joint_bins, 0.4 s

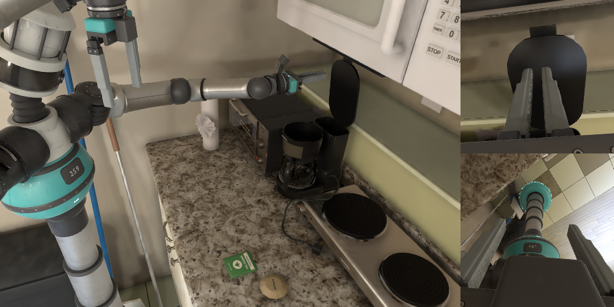R joints 162 7 -118 67 -20 109 -127, 278 1 627, 0 0 -100, 0 -100 0, 80. L joints 61 65 -48 70 -8 -42 -104, 587 620 463, 74 67 4, 67 -74 -2, 11. Torso joints 550. Camera 676 -497 907, -28 77 -58, 94 34 0

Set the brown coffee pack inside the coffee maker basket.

128 128 128 128 128 128 128 255 115 151 121 208 184 76 105 220 128
